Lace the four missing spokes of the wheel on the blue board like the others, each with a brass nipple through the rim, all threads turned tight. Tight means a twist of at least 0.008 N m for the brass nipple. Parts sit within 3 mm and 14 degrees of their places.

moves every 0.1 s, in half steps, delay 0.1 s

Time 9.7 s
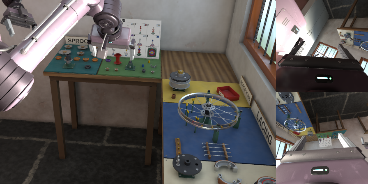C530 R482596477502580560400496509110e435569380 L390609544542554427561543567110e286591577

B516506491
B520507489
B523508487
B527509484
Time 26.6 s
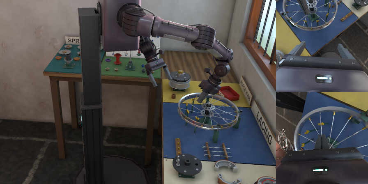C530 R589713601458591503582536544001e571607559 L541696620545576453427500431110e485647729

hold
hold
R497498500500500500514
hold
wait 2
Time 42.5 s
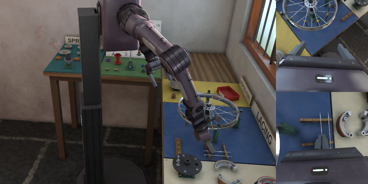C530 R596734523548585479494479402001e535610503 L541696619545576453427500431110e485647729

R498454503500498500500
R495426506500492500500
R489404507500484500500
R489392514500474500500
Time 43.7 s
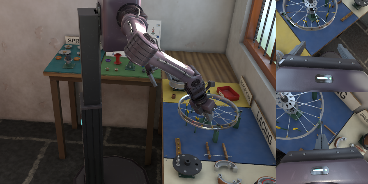C530 R588697539545587520571478433001e503595491 L541696619545576453428500431110e485647729

R476490544496434502500
R479492544496434502500
R481492544497434500500
R487494543497434500500
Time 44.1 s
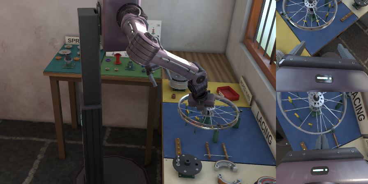C530 R584695549529588537595478477001e508595492 L541696619545576453427500431110e485647729

R490496543497434500500
R490498545496434499500
R491498544497434498500
R493496542497434498500
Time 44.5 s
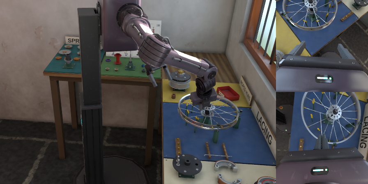C530 R582695558508589544594478527001e520598495 L541696619545576453428500431110e485647729

R491498541496436499500
R492500539496436499500e576506536
R493504538497436498500
R497504536497436498500
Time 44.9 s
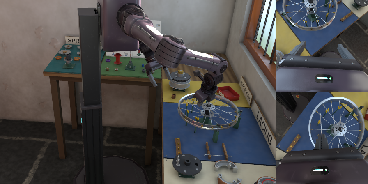C530 R581695567487590541569479569001e535600502 L541696619545576453428500431110e485647729

R496510535497438498500
R499514534498438496500
R498516532500440497500
R502518530500440497500
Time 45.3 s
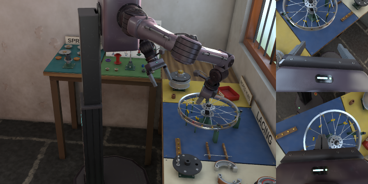C530 R581698574472591530529479593001e550602513 L541696619545576453428500431110e485647729

R502518530498440496500
R502520530499444494500e555498570
R504524528501446496500
R503528520500460497500
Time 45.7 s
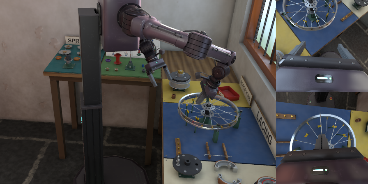C530 R583703580464592515486479597001e561602528 L541696619545576453428500431110e485647729

R500532510498480499500
R497528500
hold
hold
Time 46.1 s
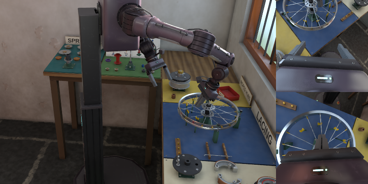C530 R583709582463592509472480594001e564604532 L541696620545576453427500431110e485647729

R497498500
hold
R498500503501500498500
R499504502504500498500
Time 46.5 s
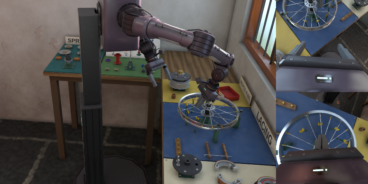C530 R583709582463593509472479594001e563604532 L541696619545576453427500431110e485647729

R497508500506500499500
R497508500
R497508500
R497508500
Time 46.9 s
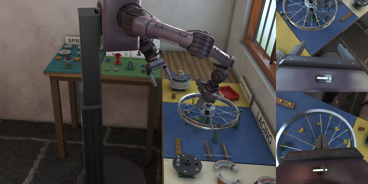C530 R583711582464592512472477593001e563605531 L541696619545576453427500431110e485647729

R499506502
R499506502
R497504500
hold
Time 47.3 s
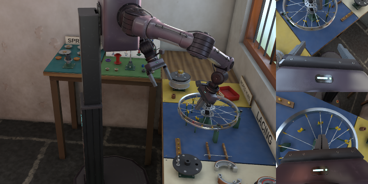C530 R583713582464592512472477593001e563606532 L541696619545576453427500431110e485647729

R496500499
R493500499
R493500499
R493500499
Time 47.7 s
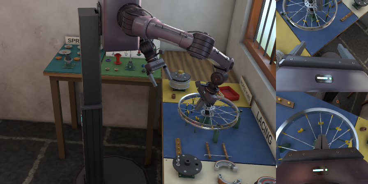C530 R583713582464592512472477593001e563606532 L541696619545576453427500431110e485647729

R492500501
R490500500
hold
hold
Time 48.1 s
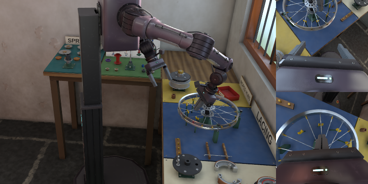C530 R582713582464592512472477593001e563606531 L541696619545576453427500431110e485647729

R496500499500500500514
hold
hold
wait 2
R499498502
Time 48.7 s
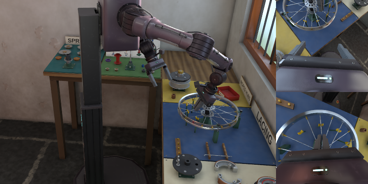C530 R581714582464592512472477593015e562606531 L541696619545576453427500431110e485647729

R499492502
R497470500498502499500
R498448496497510498500
R495448484488530493500
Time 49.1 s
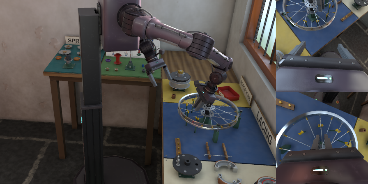C530 R581708582465593512475478594015e561603528 L541696620545576453427500431110e485647729

R492462471481552488500
R491472465478562486500
R490476464478564486500
R493478464478564486500
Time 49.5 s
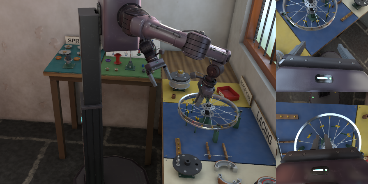C530 R580702575477597510510492599015e553601516 L541696619545576453427500431110e485647729

R495482464478566486500e470486467
R495486464483568487500
R497488462487568485500
R497494458492566484500
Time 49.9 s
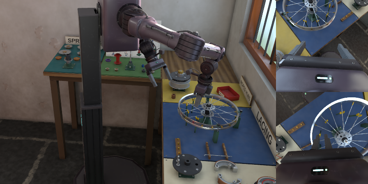C530 R579698566493600503563502578015e545599508 L541696619545576453428500431110e485647729

R499498456496566482500
R499500456496568482500
R501500456496568482500
R503500457496568482500
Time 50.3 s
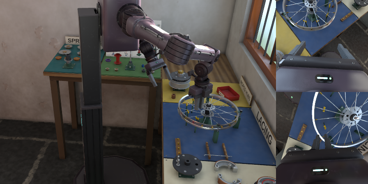C530 R579698557506600500590494543015e534599501 L541696619545576453427500431110e485647729

R501500456499568482500
R501502456502566481500
R504504452502566481500
R510504455506566479500
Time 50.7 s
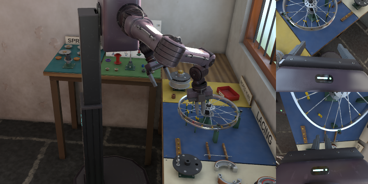C530 R580698547519598494598481493015e526599497 L541696619545576453427500431110e485647729

R513506457510566477500
R514510455514564475500
R517512455515562474500
R518512453517562475500
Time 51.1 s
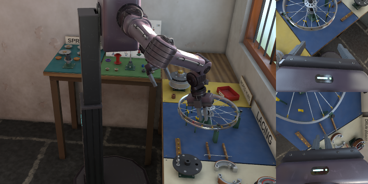C530 R583701536531594489578468446015e517598494 L541696619545576453427500431110e485647729

R517514455517562475500
R516522457517562475500
R515534458518560476500
R510554465520556478500
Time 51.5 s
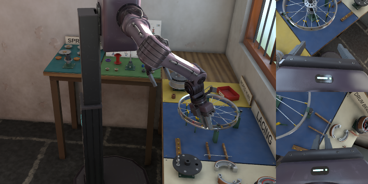C530 R588707525543589482531467411015e515598493 L541696619545576453427500431110e485647729

R508574471519552479500
R506580476518540483500e551524516
R508576483515530487500e556524523
R514558488509518492500e550524524
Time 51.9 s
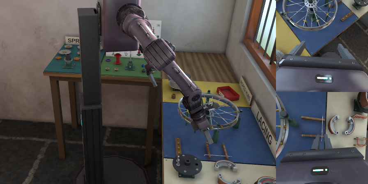C530 R590722519548585479499476403015e524603497 L541696619545576453428500431110e485647729

R511542493e534524519
R507520498
hold
hold
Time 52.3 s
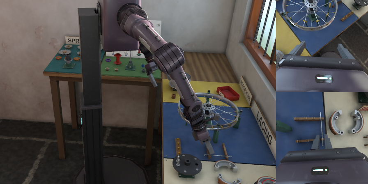C530 R592730518548585479494479402015e529606499 L541696619545576453427500431110e485647730

hold
R503504500
R507512498
R508514499
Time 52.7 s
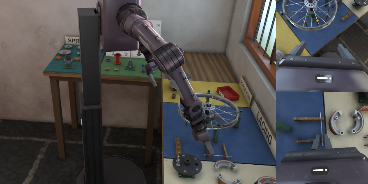C530 R593730517548585479494479402015e530607500 L541696619545576453427500431110e485647729

R507512498
R504510498
R503508500
hold
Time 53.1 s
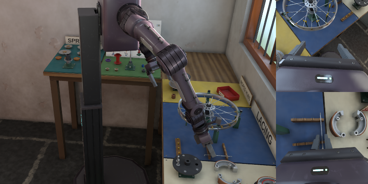C530 R595734517548585479494479402015e532609501 L541696619545576453427500431110e485647729

hold
R497498500
hold
R497498500500500500485
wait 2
R499498502
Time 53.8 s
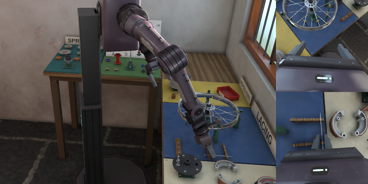C530 R595734516548585479494479402010e532609501 L541696619545576453427500431110e485647729

hold
hold
R496494502
R496470502500498500500
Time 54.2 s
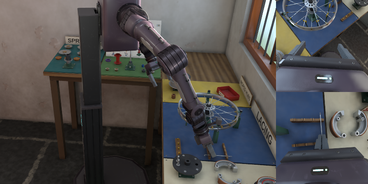C530 R595734517548585479494479402001e532609501 L541696619545576453427500431110e485647729

R498442503500496500500
R495416506500486500500
R491398511500476500500
R489392517499466502500
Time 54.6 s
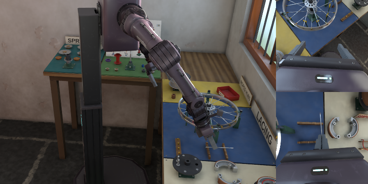C530 R594717518550585484504479402001e519600495 L541696619545576453427500431110e485647730

R488398521499456502500
R488424529499446502500
R489450534499440502500e449488491
R489472537499436502500e469498494
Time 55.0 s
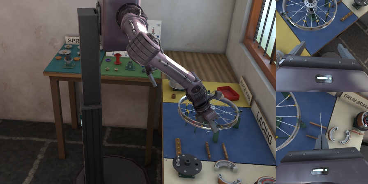C530 R592700524551586503541479411001e503594491 L541696619545576453428500431110e485647729

R488486539499436502500
R485490536496436502500
R483490535496436502500
R483490535499436502500
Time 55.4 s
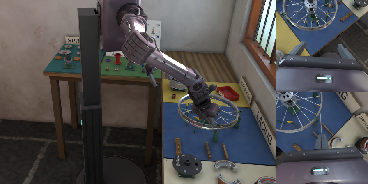C530 R589698531543587525579478442001e502594491 L541696619545576453428500431110e485647729

R483490535499436502500
R483490535496436502500
R483490535496436502500
R485492536497436500500
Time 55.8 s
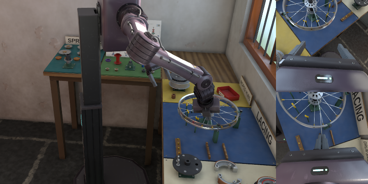C530 R586696539525588540597479486001e507595492 L541696619545576453427500431110e485647729

R487494536498436499500
R492496537498436499500
R495496536496436499500
R496498535496436499500
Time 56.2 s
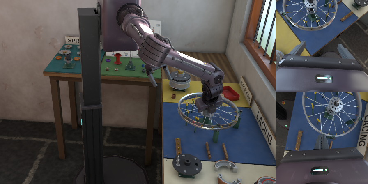C530 R585695547504589546591478534001e519598494 L541696619545576453428500431110e485647729

R496498535497436498500
R496498535497436498500e570512531
R496498535497436498500e572506538
R497496533498436499500e573504544
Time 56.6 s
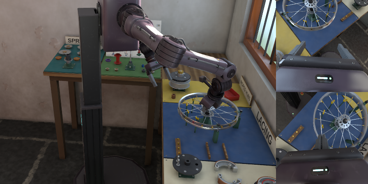C530 R585695554484590541564478574001e533600500 L541696619545576453428500431110e485647730

R496498532498436499500e567504547
R497500530498436496500e566502549
R498504529498438496500e565496553
R501506528500438497500e565478563
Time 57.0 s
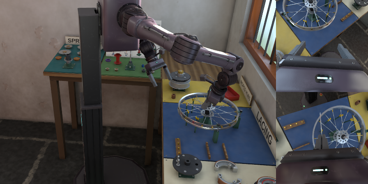C530 R585696560468591528522479595001e547600510 L541696619545576453428500431110e485647729

R501508528500440497500e561478565
R503510525498442496500e551486565
R502512524500442497500
R502514524500442497500
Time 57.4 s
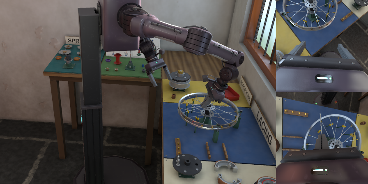C530 R586698566461591511477479595001e559597524 L541696619545576453427500431110e485647729

R502514524501442496500
R504514524502444497500
R504514524501444498500
R506520522500446497500
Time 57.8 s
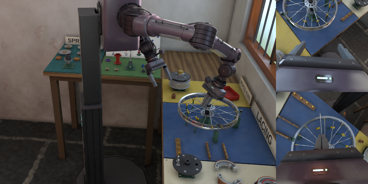C530 R587702571461592495438479576001e566597536 L541696619545576453427500431110e485647729

R505524519500454497500
R501530511501472498500
R499530504501490498500
R497520500
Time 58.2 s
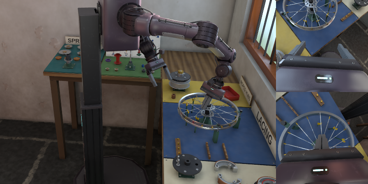C530 R589708574465592486422479560001e569599544 L541696620545576453428500431110e485647729

hold
R496498499500500500500
hold
R497498500
R499502502503500500500
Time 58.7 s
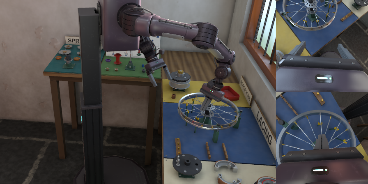C530 R589709574465593486422479560001e569600544 L541696619545576453427500431110e485647729

R499508502504498501500
R497508500
R497508500
R497508500
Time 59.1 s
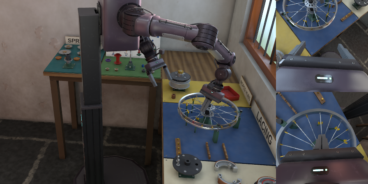C530 R589711574464593488422478559001e569601544 L541696619545576453427500431110e485647729

R497508500
R497506500
R497504500
R497502500
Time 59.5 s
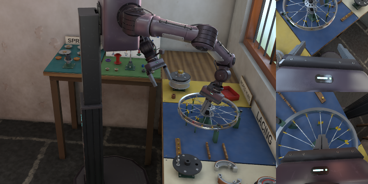C530 R589713574464593488422478558001e569602545 L541696619545576453427500431110e485647729

hold
R497500498
R495500496
R494500495
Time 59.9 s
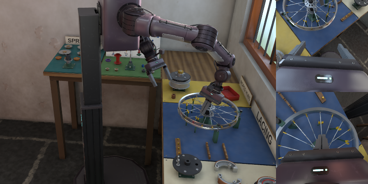C530 R588713573464593488422478558001e569602544 L541696619545576453427500431110e485647729

R494500495
R494500495
R494498495
hold
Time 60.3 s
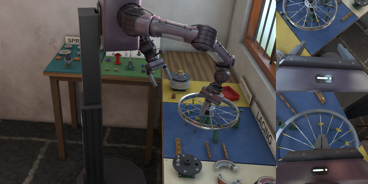C530 R588713572464593488422478558001e568602543 L541696619545576453427500431110e485647729

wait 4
R497500498
hold
hold
R495500496500500500516
hold
hold
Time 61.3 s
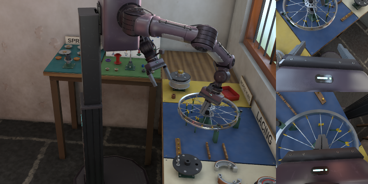C530 R588713572465593488422478558001e568602543 L541696620545576453428500431110e485647729

hold
hold
hold
R498494503500502500500
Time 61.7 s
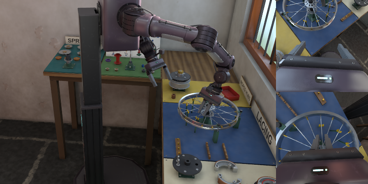C530 R587714572464593488422478558017e568602543 L541696619545576453427500431110e485647729

R497472500498506499500
R495450496496512495500e496466479
R490458487493532487500
R483476477487556477500
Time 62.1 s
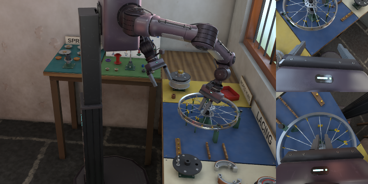C530 R587707571466593489426481565017e566597536 L541696620545576453427500431110e485647729

R479484471485566473500
R479488471485568473500
R481490473487570475500
R481492473488572476500
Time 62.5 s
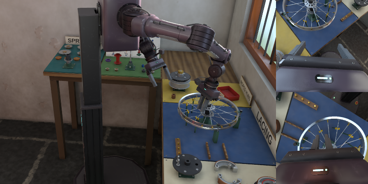C530 R583704565480598491465501594017e557596521 L541696619545576453427500431110e485647729

R479494471493572477500
R479496468497572478500
R477500467500572480500e450502451
R476502469502572481500e447502454
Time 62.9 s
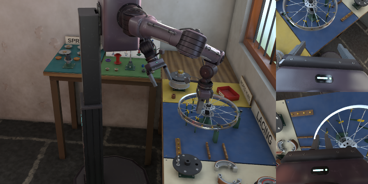C530 R579703558493600494520507598017e545597509 L541696619545576453427500431110e485647729

R478502470505572481500e441504455
R479502468506572479500e436504458
R479502468506574479500
R477502467507572481500
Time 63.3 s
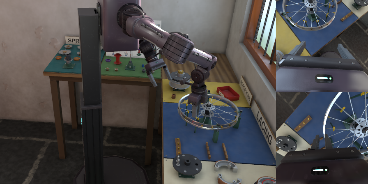C530 R574704551507600498569497572017e531598499 L541696619545576453427500431110e485647729

R477502467507572481500
R477504467506572482500
R479504468509572482500
R479506468515572481500
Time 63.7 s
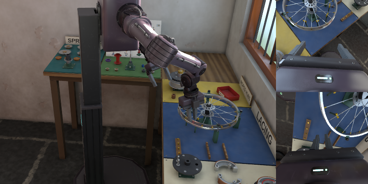C530 R570705544519598496595482524017e517598494 L541696619545576453427500431110e485647729

R477508467519570482500
R476510469523568483500
R478510470527566481500
R479510471530566480500
